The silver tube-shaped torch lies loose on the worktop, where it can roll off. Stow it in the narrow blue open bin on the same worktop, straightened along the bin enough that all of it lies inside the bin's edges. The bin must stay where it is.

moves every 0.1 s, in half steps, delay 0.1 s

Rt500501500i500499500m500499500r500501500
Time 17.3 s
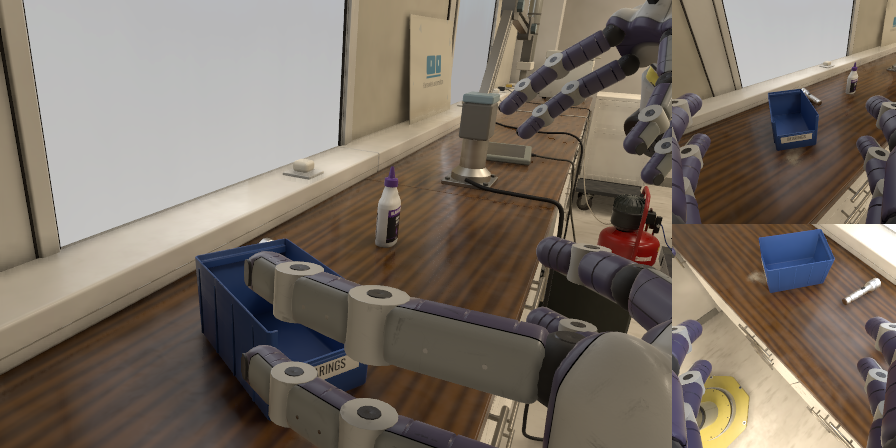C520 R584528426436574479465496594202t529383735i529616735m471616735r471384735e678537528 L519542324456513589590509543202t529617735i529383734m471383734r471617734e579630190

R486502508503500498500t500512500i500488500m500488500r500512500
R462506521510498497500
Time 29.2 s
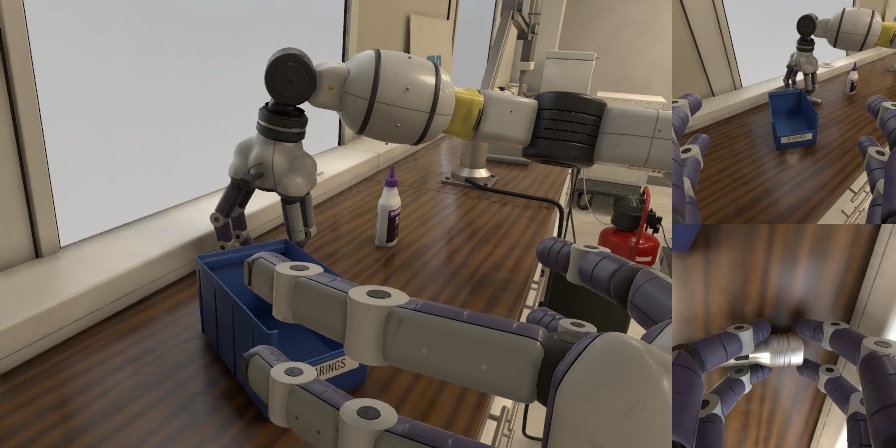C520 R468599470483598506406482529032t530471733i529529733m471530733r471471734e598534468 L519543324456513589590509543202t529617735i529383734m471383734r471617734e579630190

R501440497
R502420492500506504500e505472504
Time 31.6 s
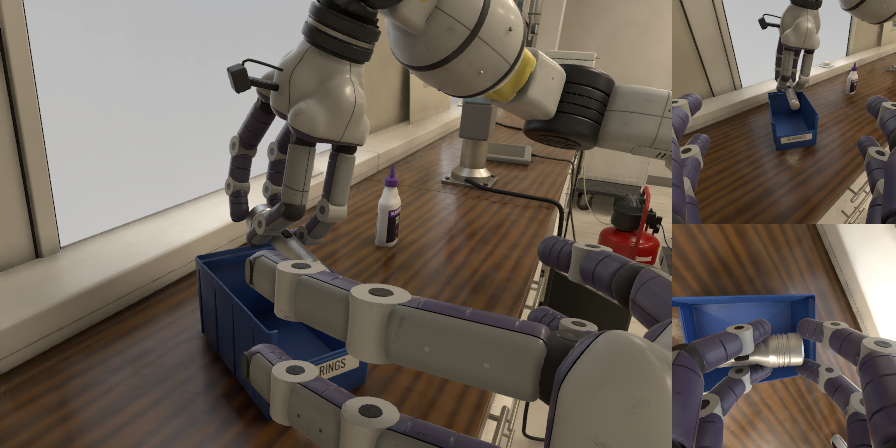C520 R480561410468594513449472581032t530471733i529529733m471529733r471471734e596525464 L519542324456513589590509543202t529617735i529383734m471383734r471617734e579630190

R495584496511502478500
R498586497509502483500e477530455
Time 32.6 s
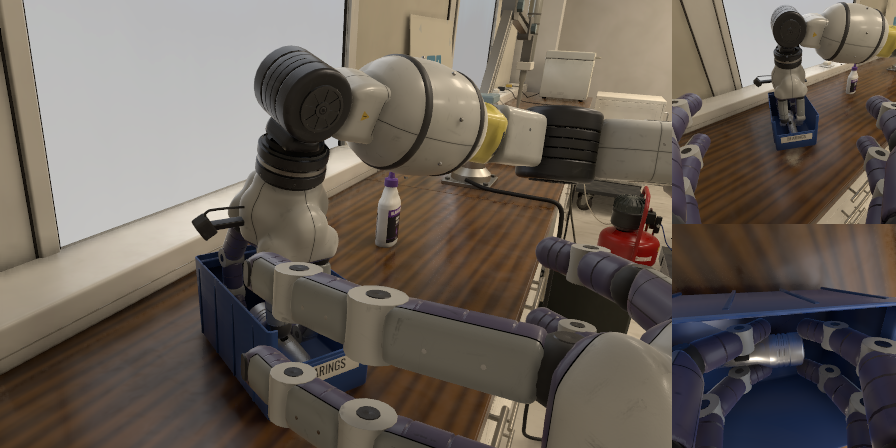C520 R479597409486597521446475580031t530472733i529529733m471529733r471471734e590538452 L519543324456513589590509543202t529617735i529383734m471383734r471617734e579630190

R500508500
hold
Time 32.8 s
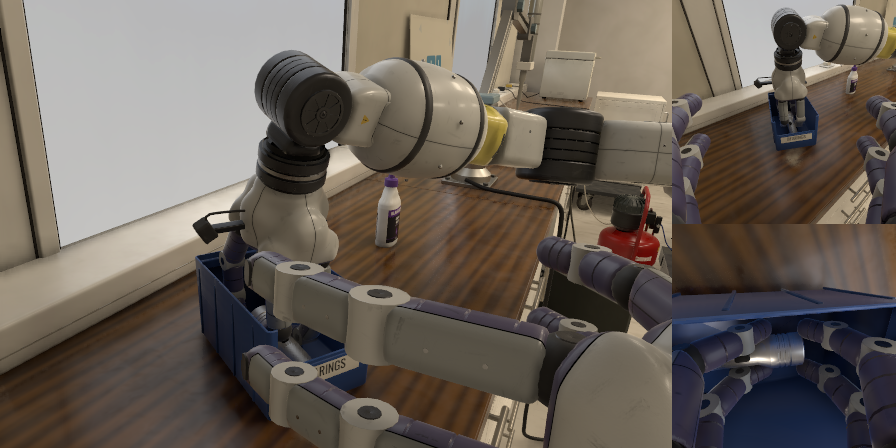C520 R479598409486597520446475580031t530473733i529529733m471529733r471472733e590539452 L519542324456513589590509543202t529617735i529383734m471383734r471617734e579630190

hold
hold
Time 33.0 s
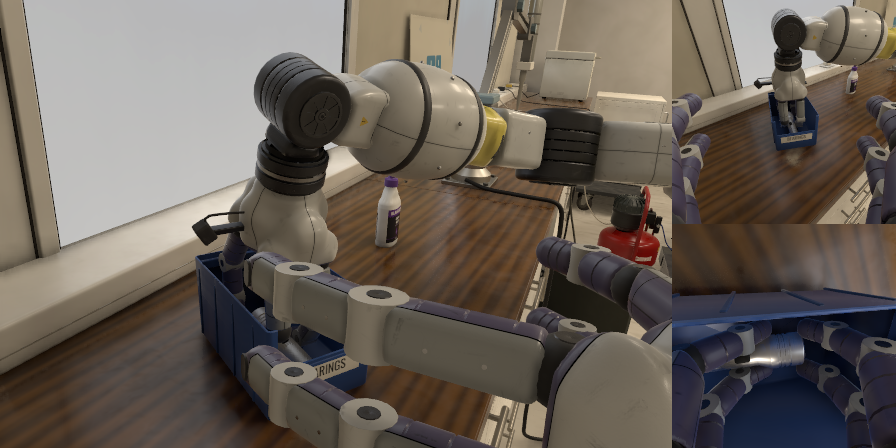C520 R479599409486597520446475581030t530473733i529529733m471529733r471472733e590539452 L519542324456513589590509543202t529617735i529383734m471383734r471617734e579630190

R500500500t500502500i500493498m500494498r500508498
R498502501t500495501i500501500m500502500r500499500
R499500503t500486502i500511501m500512501r500488501
R499500503t499484501i500514501m500515501r500485501
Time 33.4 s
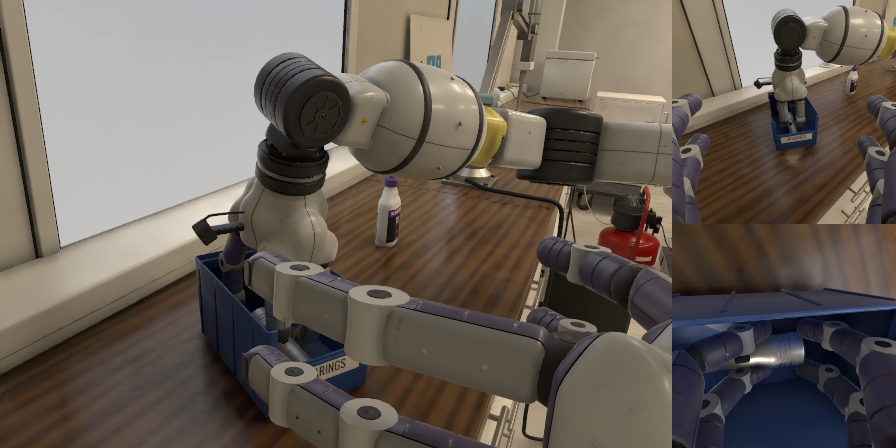C520 R479599409486597520446475581032t530472733i529530733m471529733r471471734e590539452 L519542324456513589590509543202t529617735i529383734m471383734r471617734e579630190

R498498501t499487501i500512501r500487501
R501500497t500490501r500494500
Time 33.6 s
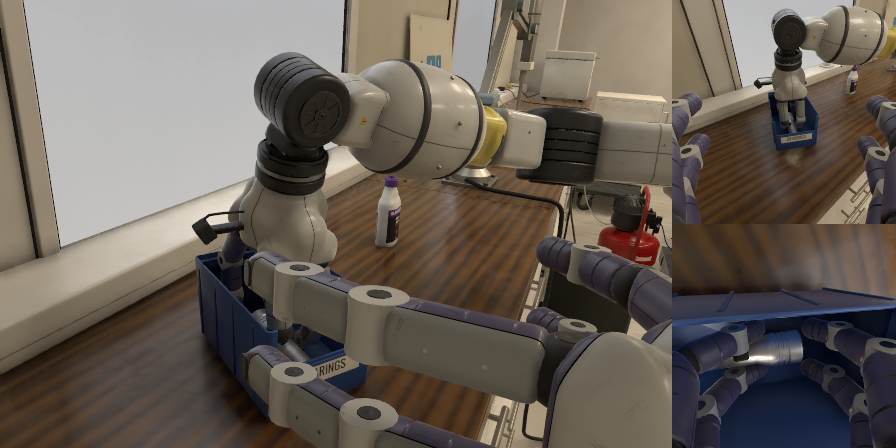C520 R479599410486597520446475581051t530462734i529538734m471539734r471462734e590539452 L519542324456513589590509543202t529617735i529383734m471383734r471617734e579630190

R503500496i500502500r500496500
R504498495t500495501
